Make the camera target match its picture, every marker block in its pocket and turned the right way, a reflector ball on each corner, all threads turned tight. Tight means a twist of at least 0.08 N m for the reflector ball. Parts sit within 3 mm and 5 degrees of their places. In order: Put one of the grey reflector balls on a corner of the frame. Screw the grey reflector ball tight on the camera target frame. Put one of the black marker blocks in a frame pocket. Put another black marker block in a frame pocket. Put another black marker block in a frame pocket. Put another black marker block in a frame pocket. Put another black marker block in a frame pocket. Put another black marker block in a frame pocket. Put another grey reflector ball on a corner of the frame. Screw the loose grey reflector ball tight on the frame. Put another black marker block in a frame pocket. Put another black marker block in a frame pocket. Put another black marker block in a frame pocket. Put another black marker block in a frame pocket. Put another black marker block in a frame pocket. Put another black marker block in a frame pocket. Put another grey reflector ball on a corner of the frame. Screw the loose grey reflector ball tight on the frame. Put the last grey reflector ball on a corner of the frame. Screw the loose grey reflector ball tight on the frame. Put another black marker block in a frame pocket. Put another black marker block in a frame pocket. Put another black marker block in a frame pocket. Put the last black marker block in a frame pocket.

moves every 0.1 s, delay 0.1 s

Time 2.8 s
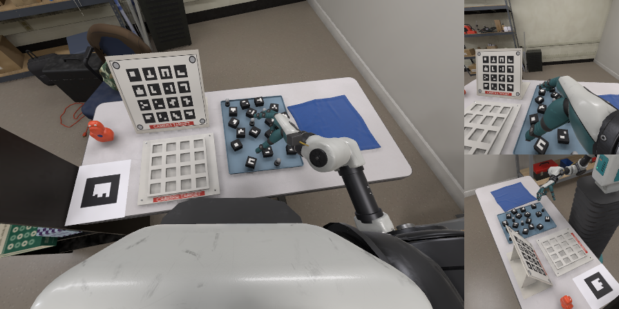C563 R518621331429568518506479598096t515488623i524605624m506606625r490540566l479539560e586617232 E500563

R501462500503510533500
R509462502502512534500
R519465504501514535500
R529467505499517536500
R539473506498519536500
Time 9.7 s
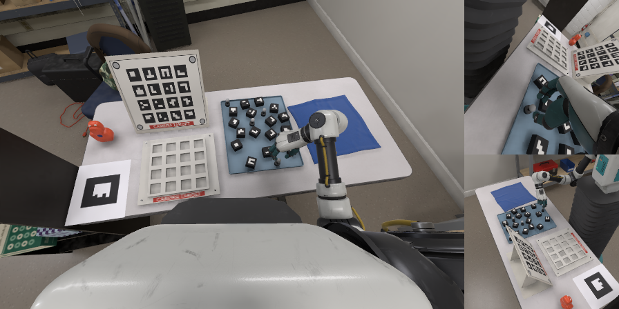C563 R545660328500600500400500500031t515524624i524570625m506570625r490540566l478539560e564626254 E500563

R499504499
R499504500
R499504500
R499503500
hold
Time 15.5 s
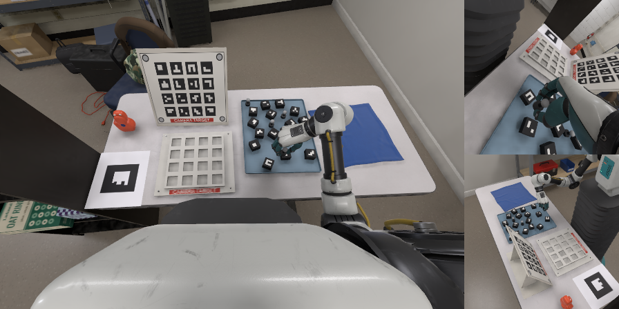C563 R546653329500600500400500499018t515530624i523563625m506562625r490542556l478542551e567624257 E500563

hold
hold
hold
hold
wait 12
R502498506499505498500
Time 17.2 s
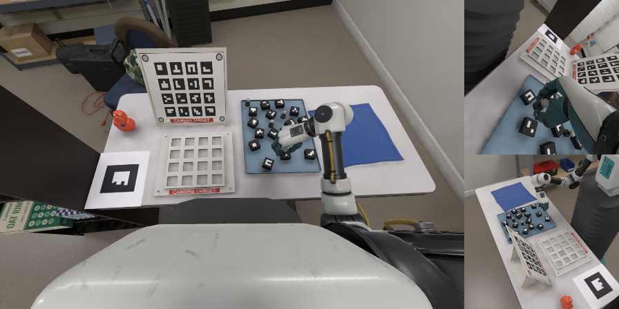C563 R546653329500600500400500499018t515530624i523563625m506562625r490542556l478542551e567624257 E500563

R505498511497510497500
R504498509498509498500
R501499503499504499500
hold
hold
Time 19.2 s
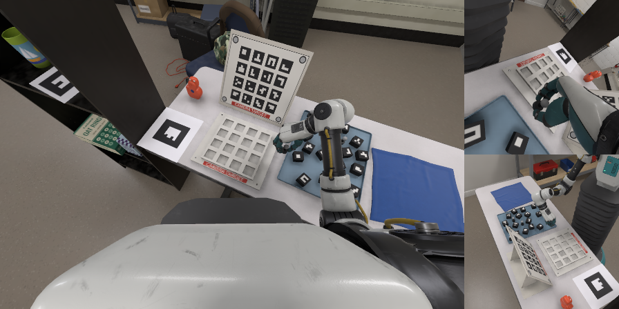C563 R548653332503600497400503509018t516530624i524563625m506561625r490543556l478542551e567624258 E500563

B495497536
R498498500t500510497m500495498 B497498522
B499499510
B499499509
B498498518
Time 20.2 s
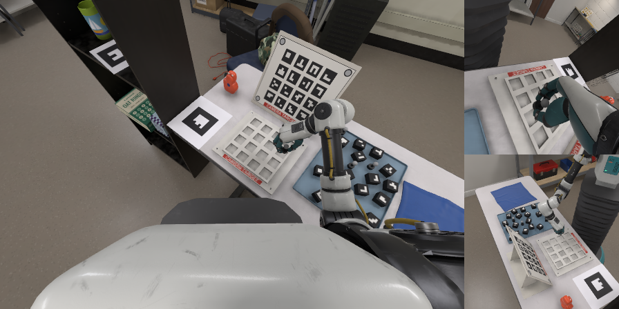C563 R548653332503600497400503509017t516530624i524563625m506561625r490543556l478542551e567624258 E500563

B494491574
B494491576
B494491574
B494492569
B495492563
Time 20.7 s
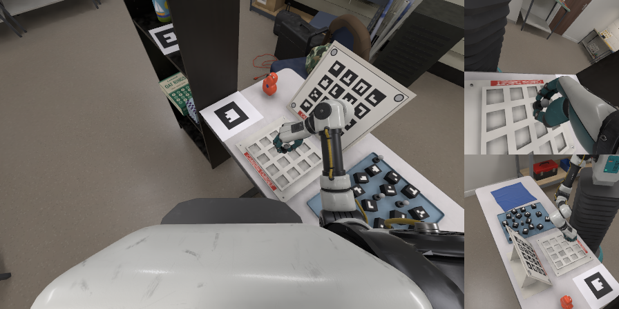C563 R548653332503600497400503509017t516530624i524563625m506561625r490543556l478542551e566624259 E500563

Rt499510497 B496493554
B496495545
B497496532
B499498518
hold
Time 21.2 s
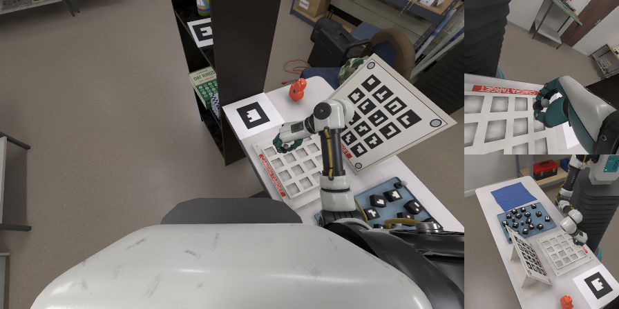C563 R548652332503600497400503509017t514530624i524563625m506562625r490543556l478542551e566624259 E500563

hold
hold
hold
hold
E489499
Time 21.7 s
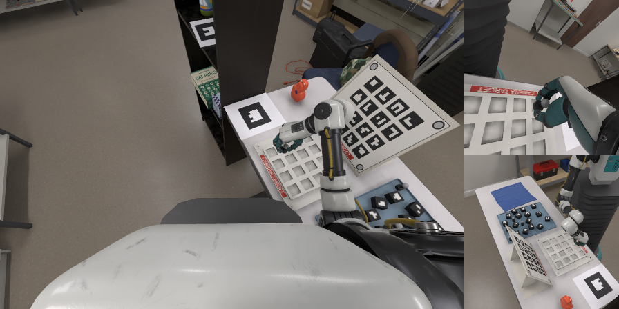C563 R548653332503600497400503509017t514530624i524563625m506562625r490543556l478542551e566624259 E500563

E466497
E434495
E402492
E375490
E356488
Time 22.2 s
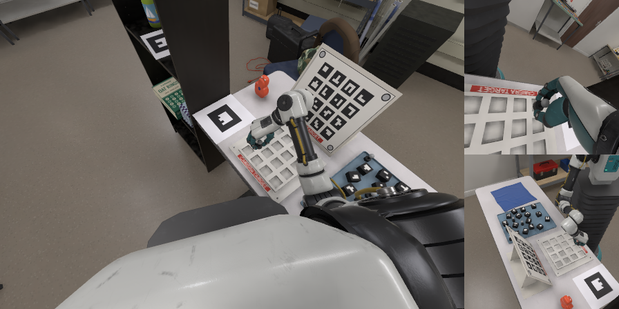C562 R509653343503600498404503473017t514530624i524563625m506562625r490543556l478542551e553624281 E479561

E348488
E350488
E364489
E386491
E417493
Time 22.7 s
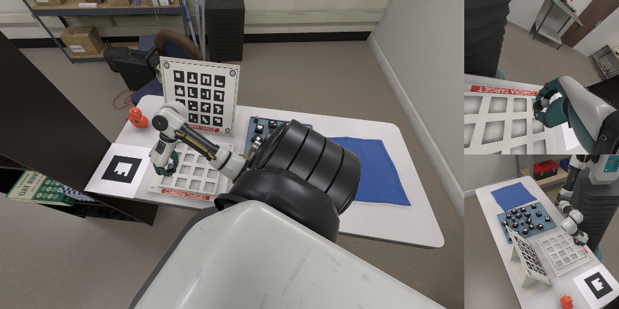C558 R435654324504600501445503417017t514530624i524563625m506562625r490543556l478542551e509625305 E438558

E452496
hold
Rt501510498i499495499
hold
hold
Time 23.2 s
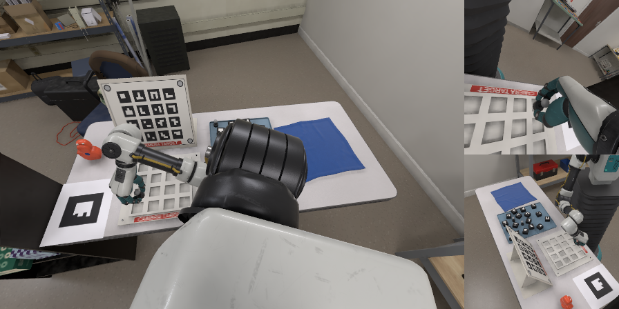C557 R416654307503600502465503406018t515530624i524563625m506562625r490543556l478542551e492626305 E425557

hold
hold
R496499506500502500500
R490500515500505500500
R480501531500511501500
R471502545500516501500
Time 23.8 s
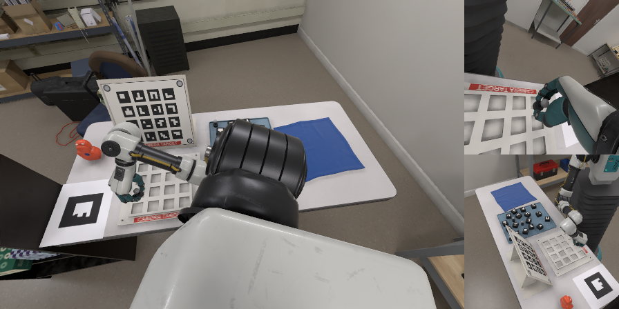C557 R415655310503600501462503407018t515530624i524563625m506562625r490543556l478542551e491625308 E425557

R464503558500520502500
R460503564500522502500
R459503565500523502500
R461503562500522502500
R469507550501518502500
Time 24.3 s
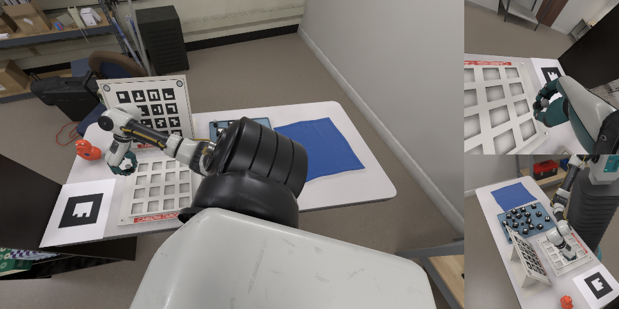C557 R396657340502600499431501427018t515530624i524563625m506562625r490543556l478542551e475612321 E425557

R478512536502513502500
R488520519502507501500
R495525508501503501500
R499525501
R500519499t502511497
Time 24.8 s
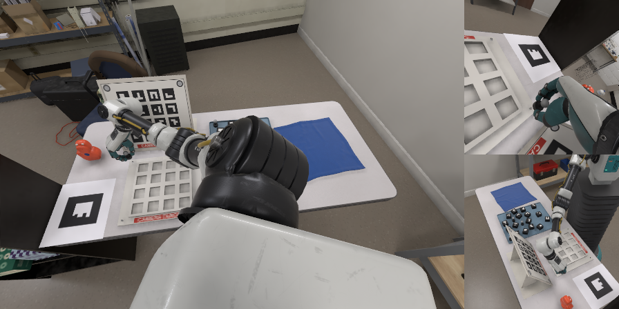C557 R388665354500600499421500439018t515530624i524563625m506562625r490543556l478542551e466606322 E425557

R501510498
hold
hold
hold
hold
hold
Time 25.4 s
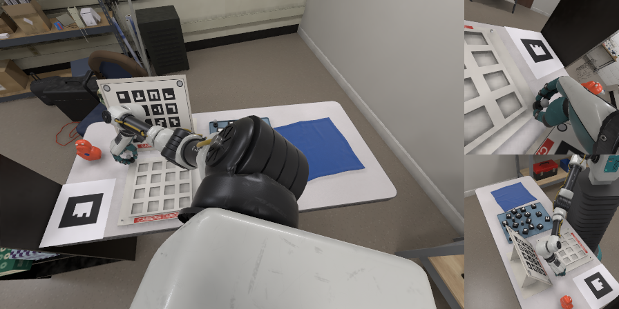C557 R387671354500600500421500439017t515530624i524563625m506562625r490543556l478542551e464605321 E425557

hold
R501497498
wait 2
R501498499
hold
R500498499
R500499498
R500501498
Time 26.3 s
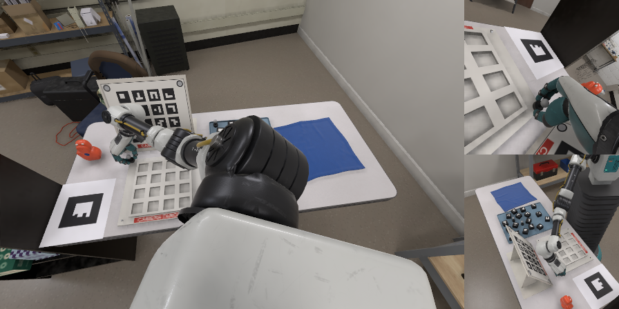C557 R387671354500600500421500439017t515530624i524563625m506562625r490543556l478542551e464605321 E425557

R500502498
R500503499
R501504499
Rt500510497m501495498
hold
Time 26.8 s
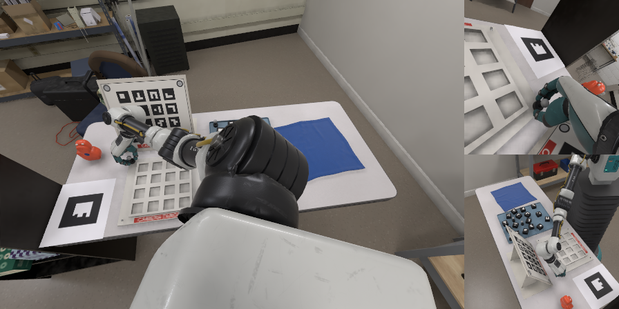C557 R387673354500600500421500439017t515530624i524563625m506562625r490543556l478542551e463605321 E425557

hold
Rt500508498i499496499m500496499
R501497499t500503500i500499500m500499500
R501496499t500499500i500501500m500501500
R501494499t500497500i500503500m500503500
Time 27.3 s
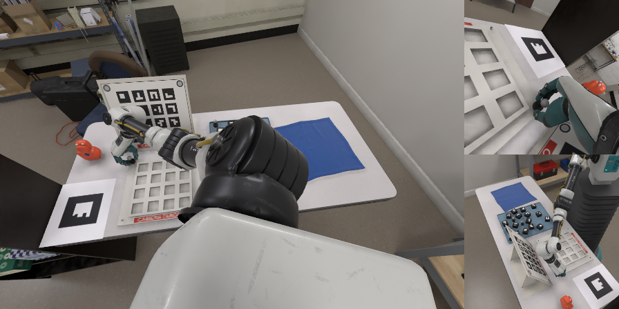C557 R387673354500600500421500439020t515529625i524564626m507563626r490543556l478542551e463605321 E425557

R501490498t500496500i500505500m499504500
R501487498500499500500i500504500
R501485498503495497500m500503500r500499502l500499502
R500487498506489493500r500497504l500499503
R498492496512479488500r500498506l501497504
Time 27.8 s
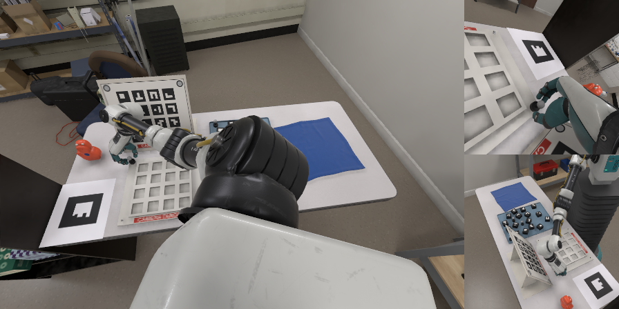C557 R387669354502600502424503436028t515525625i524568626m506567626r490542557l478541552e464605321 E425557

R498497495518469485500r500499504l501499505
R499498493522460486500r500500502
R501498493523454489500r500500502l500500503
R503498494519449494500r500500502
R505498496512447498500r500500502l500500502
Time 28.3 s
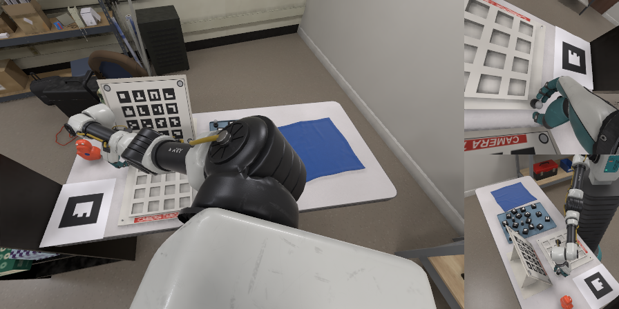C557 R387668353506591542485542411028t515525625i524568626m507568626r490540563l478539558e446596310 E425557

R506498498506446500500r500500502
R506498500503446500500r500500502
R504498500501448500500r500500502
R504499500500453499500
R503498500500464500500
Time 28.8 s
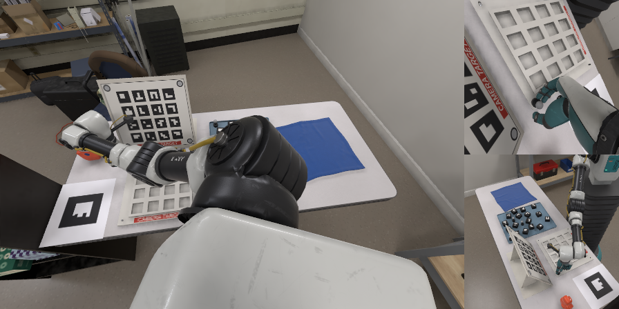C557 R387668353468588535559547435028t515525625i524568626m507568626r490540566l478540559e448602306 E425557

R502498500500476500500
R501498500500489500500
hold
hold
Rt500506500i500494500m500494500
R501499499
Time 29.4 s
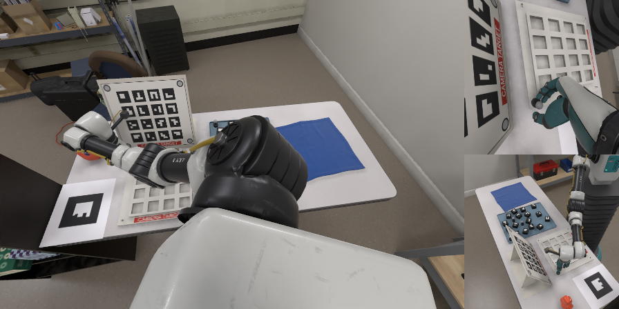C557 R387668353462588527572547449028t515525625i524568626m507568626r490540566l478540559e449603306 E425557

Rt500506500i500494500m500494500
Rt500505500i500494500m500494500
Rt500505500i500494500m500494500
Rt500505500i500494500m500494500
R500498498501507500500t500504499i499497499m499496498
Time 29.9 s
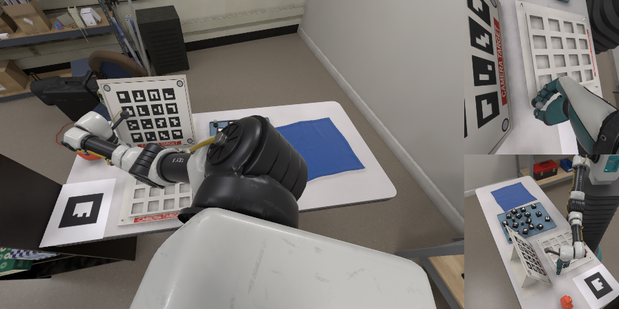C557 R388668353462588527572547448013t515532625i524560626m507560626r490540566l478540559e449602306 E425557

R499498498501516500500t501514495i498493497m499492496r500500498l501500499
R498498498500531500500t503523490i497490495m499488493r500500497l501500497
R497498497500545500500i498489496m499489494
R497498497500554500500t503517494i498491497m500491496r500500497
R497497497500557501500r500500497l500500498
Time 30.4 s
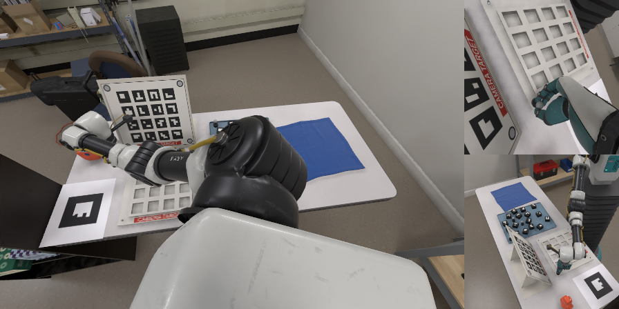C557 R387668353479588542540547421008t515535624i524559625m506558625r490540563l479540557e446599307 E425557

R497497498500559501500m500492496l500500498
R496497499500560500500r500500497l500501498
R497497500500559500500t502518494m499491496l501501498
R497497501501558500500t502517494m499492496r500501497l500501498
R497497502501558500500l500501498
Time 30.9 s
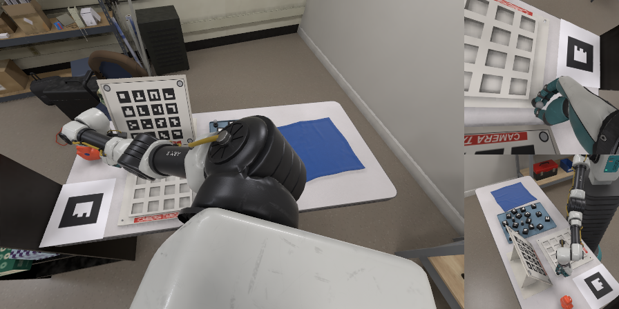C557 R387668353521588542462547420009t515534624i524559626m506558625r490540560l479540554e445596309 E425557

R498497502501559500500r500501498l500500498
R499497503501559501500
R499497503501559501500r499501499l500501499
R500497503501559500500
R501498503501560500500
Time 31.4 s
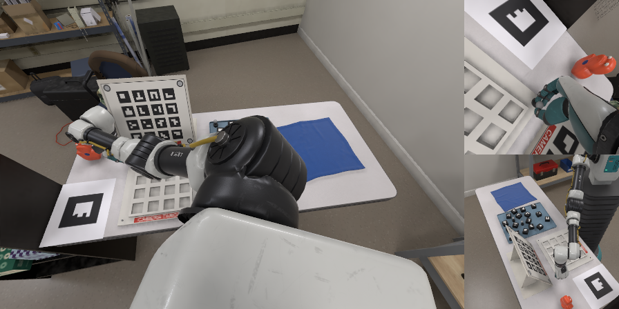C557 R387668354547588500412547499009t515534624i524559626m506558625r490542557l478541551e449600310 E425557

R502497503500559500500t502519493i498489496m500491496r500501499
R503497503500559500500t502518493i498490496
R504497502500559500500t503520493i498489496m500490496r500501499
R504497501501559499500t503518493i498490496m500491496
R505497501501559499500t503521492i498489496m500490495
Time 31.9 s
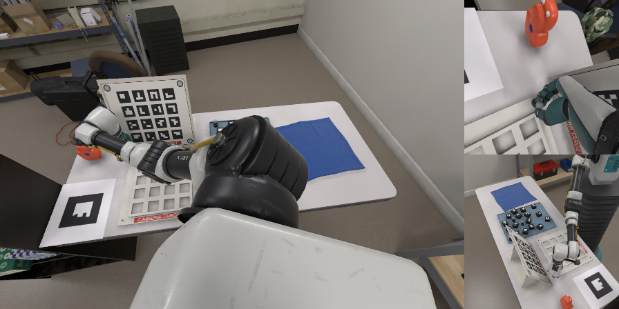C557 R387668354528588462446547569009t514534624i524558625m506558625r490543556l478542551e453604309 E425557

R505497500500559499500t503518493i498490496m500491496
R505497499500558500500t503517494i498491497m499492496
R505497498500559500500t503519493i498490496m499491496
R505497497500559500500t503522492i498489496m499490495
R504497496500559500500t503520493i498490496m500491496
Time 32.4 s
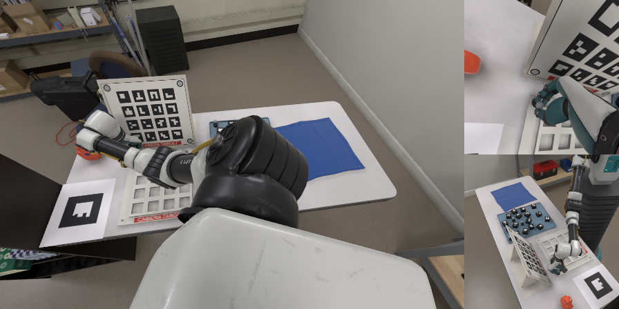C557 R387668354483588456531547583009t514534624i524558625m506558625r490543556l478542551e455607307 E425557

R504497496500559500500t503517494i498491496m500492496
R503497495499559500500
R502497495499558500500
R501497495500553499500
R501497496500541499500t503516494
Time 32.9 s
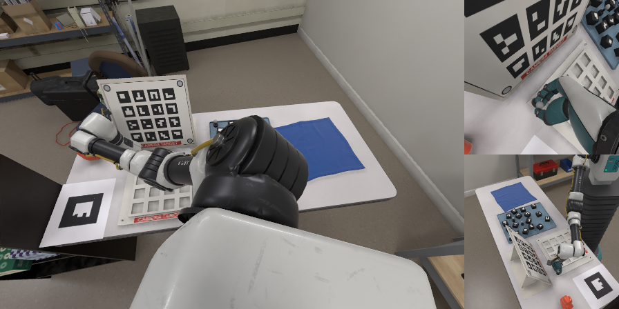C557 R387668353454588490586547518009t514535624i524559625m506558625r490543556l478542551e453606306 E425557

R501497497500526500500
R501497498500513501500i498490497
hold
R501497499500501500500
hold
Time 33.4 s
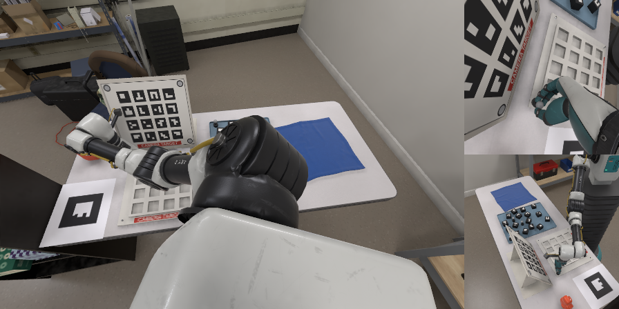C557 R387668353454588510586547481009t515535624i524559625m506558625r490543556l478542551e451605305 E425557

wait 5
R501496499
hold
hold
R501497499500501500500t502512496i498492497m500494497
Rt501504499i499497499m500498499
R501496499500501501500t500499500i500501500m500501500
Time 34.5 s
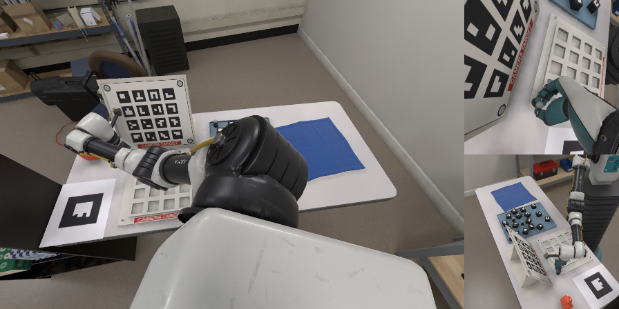C557 R388668353455589510586547480009t514535624i524559625m506558625r490543556l478542551e451604306 E425557

R502497499500499501500t500497500i500503500m500503500
R502497500500492500500t500495500i500505500m500504500
R502497500500483500500t501492500i500507499m500507499r500500503l501498503
R501497501500468500500t501495500m500507499r500499504l500499503
R501498502500455500500i500503500m500504500r500498507l500499504
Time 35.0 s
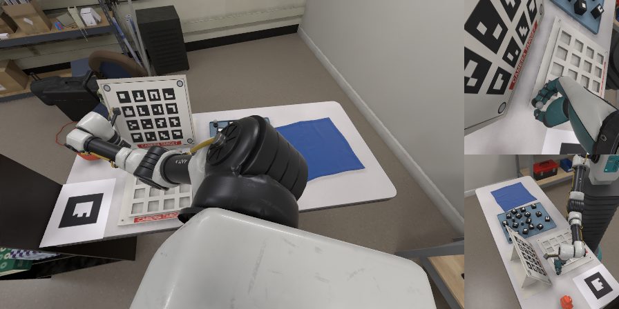C557 R387668354453588506588547489020t514529624i524564625m506564625r490543556l478542551e451605306 E425557

R500498503500446500500m500501500r500499504l500499502
R499499502500443500500r500501503l501498504
R498499502500441500500m500499500r500500502
R498498501501441500500r500500502l501499504
R498498501501441500500l500500502
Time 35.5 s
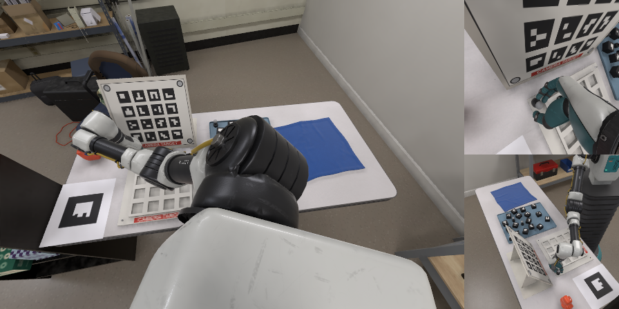C557 R387668354470588464557547567026t515527624i524567625m506567625r490541564l479539558e454607307 E425557

R497498500500441500500r500499501
R496498500500441500500r500499501
R496498499500441501500
R497498498500441501500r500500501
R497497496500440501500r500500501
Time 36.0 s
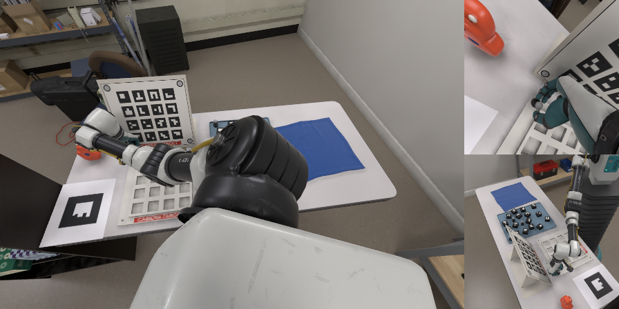C557 R387668354510588454482547586026t515527624i524567625m506567625r490540565l478539559e454605309 E425557

R497497496500440500500
R498498495500441500500
R499498495500441501500
R500498495500441501500
R501498495500441501500
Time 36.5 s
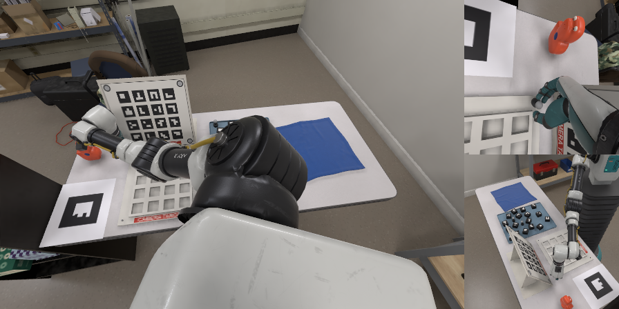C557 R387668354545588484417548529026t515527624i524567625m506567625r490540566l478539559e450601310 E425557

R501498494500441500500
R502498494500442500500
R503497495500441501500
R504498496500441501500
R505498496500441500500
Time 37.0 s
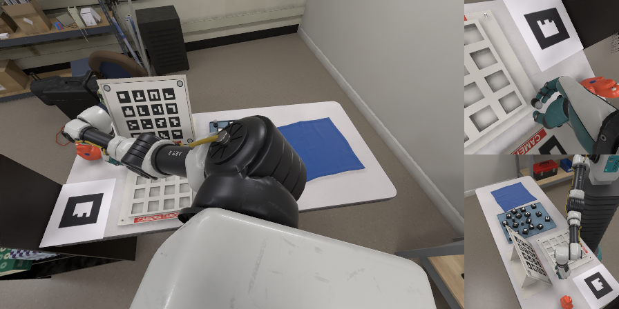C557 R387667354533588533438547437026t515527624i524567625m506567625r490540566l478539559e446597310 E425557

R505498497500441500500
R506497498500441500500
R506498498500442500500
R505498499500441500500
R505498500500443500500
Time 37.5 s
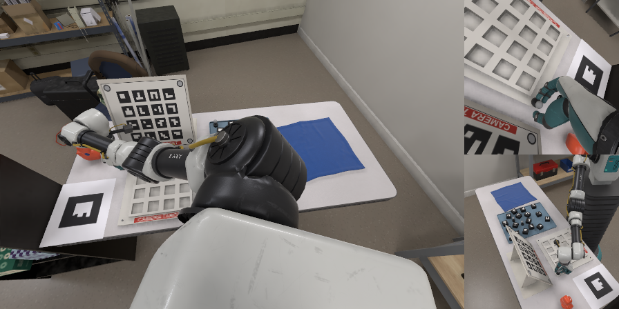C557 R387667353489588546520547414026t515527624i524567625m506567625r490540566l478539559e447600307 E425557

R505498501500447500500
R503498501500460500500
R502498500500473499500
R501498499500486500500
hold
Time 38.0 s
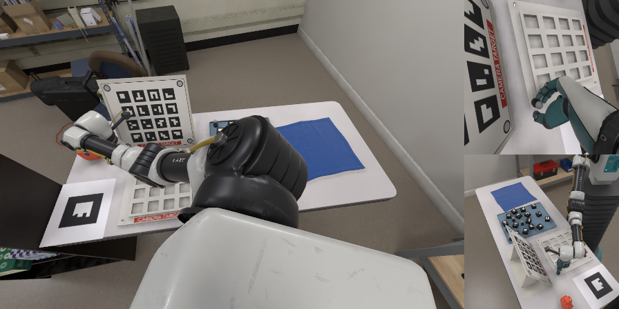C557 R387668353462589527571546448026t515527624i524567625m506567625r490540566l478539559e449603306 E425557

R501498499501500500500
hold
hold
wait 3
R501499499
hold
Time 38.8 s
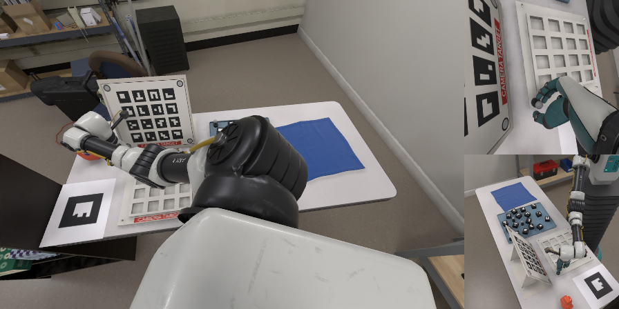C557 R387668353462588527572547449026t515527624i524567625m506567625r490540566l478539559e449603306 E425557

hold
hold
Rt500504500i500495500m500495500
R501499499
Ri500494500m500495500
Rt500503501i499494500m500495500
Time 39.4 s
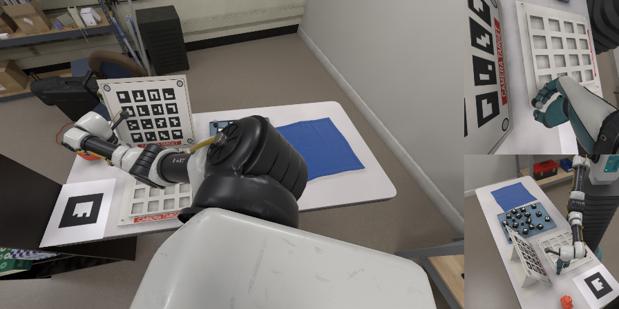C557 R388668353462588527572547449017t515530624i524562626m506562625r490540566l478539559e449603306 E425557

Ri500494500m500495500
R500498499500501500500t500503500i500494500m500495500
R500498499500507500500t500506500i500500499m500500499
R499497498500516500500t500503499i499497499m500498499
R498498498500531500500t501511496i498493497m500494497r500500499l500500499
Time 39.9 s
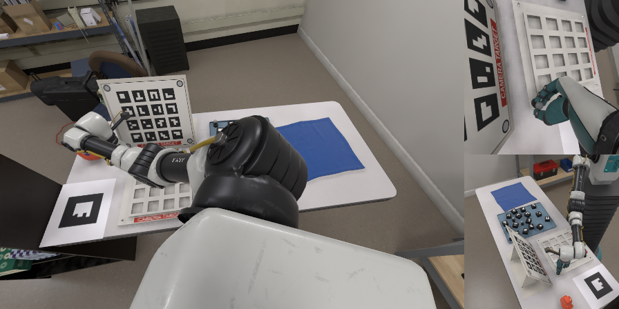C557 R387668353464588529569547445012t515533625i524559626m506560626r490540566l478539559e449602306 E425557

R498498497500545500500t502519493i497487496m499488495r500500497l501500497
R497498497500554500500t502518494
R496497498501558500500t502517494i498489496m499490496r500500497l501501497
R496497498501559501500m500491496r500500497l501501497
R496497499501559501500t503518494i498489496
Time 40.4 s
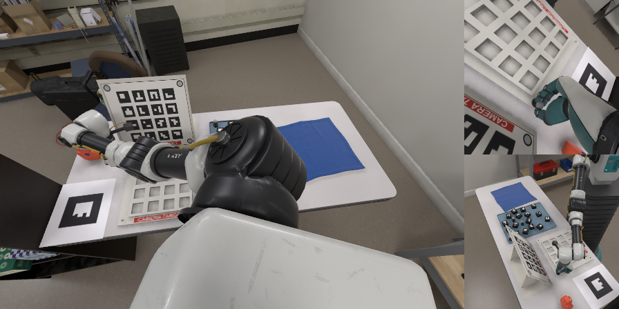C557 R387668353502588547497547412008t515535624i524558626m506558625r490540562l479540556e445597308 E425557

R496497501500558501500t503519493m500490495r500500497l500500498
R497497501500558500500i497489496r500500497l500500498
R497497502500559500500l500500498
R498497503501560500500t503520492i497488495r500501497l500501498
R499497503501559501500i497487495
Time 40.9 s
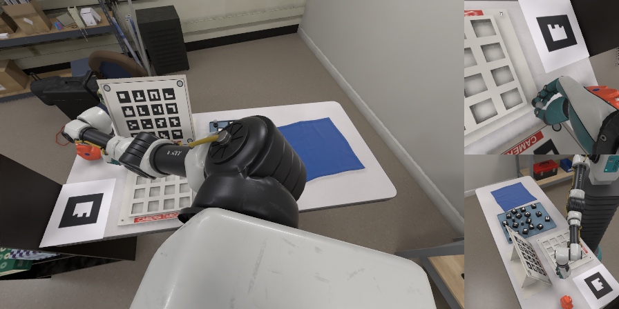C557 R387668353539588527428547448008t515535624i524558626m506558625r490540558l479540553e445596310 E425557

R500497503501559501500t503522492m500489495
R500497504501559500500t503523490i497486494m500488494r499501499l500501499
R501497504500559500500
R502497503500559500500r500501499
R503497502501559500500r500502499
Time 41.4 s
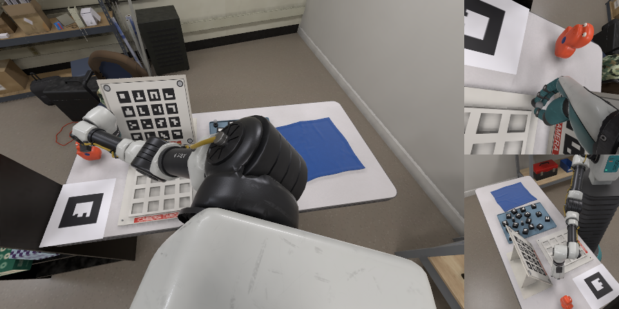C557 R387668354543588481418547534008t515534624i525557625m507558625r490542556l478542551e450601310 E425557

R504497502501559499500
R504497501500559499500
R505497500500559500500
R505497499500559500500
R505497499500559500500
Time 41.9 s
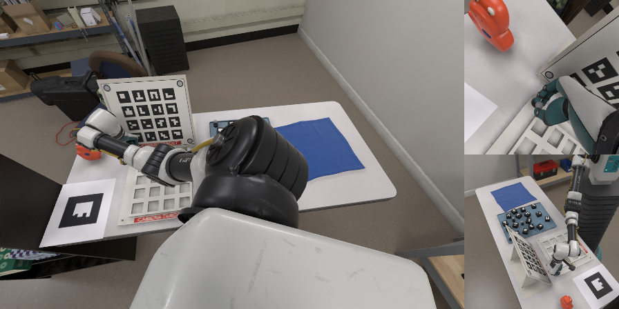C557 R387668354507588454486547587008t515534624i525557625m507558625r490543556l478542551e454606309 E425557

R504497498500559500500
R504497497500559499500
R503497496499559500500
R503497496499559500500t504524491
R502496495500558500500
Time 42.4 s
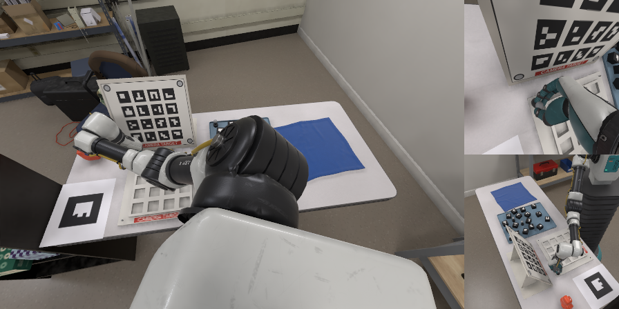C557 R388669354461588473572547550008t515534624i525557625m507558625r490543556l478542551e454607306 E425557

R502496495500557500500
R501497495500553500500
R501497497499541500500
R500497498499527500500
R501497499500513500500
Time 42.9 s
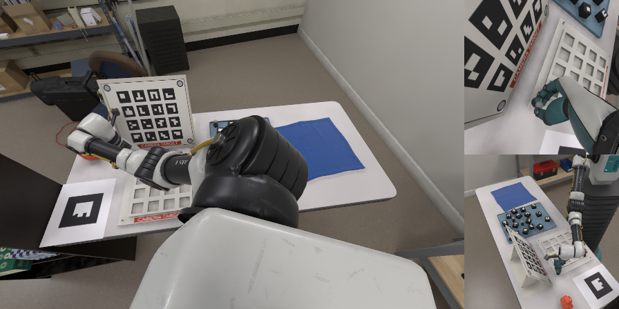C557 R388669353454588507587547487008t516535624i525557625m507558625r490543556l478542551e451605306 E425557

R501497499500505500500
hold
hold
R501497499500500500500t503518493i497489496m499491496
R501497499500501500500t501506498i499496499m499497499
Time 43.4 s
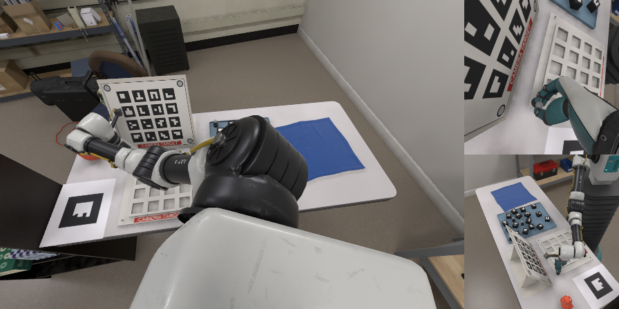C557 R388668353454588510586547480008t516535624i525557625m507558625r490543556l478542551e451604306 E425557

Rt500499500i500501500m500501500
R501497499500499500500t500497500i500503500m500503500
R501497500500492500500t500495500i500505500m501505500
R501496500500483500500t500492500i499509499m500508499r500498504l500499504
R502497501500468500500t500495500m500507499l500499503
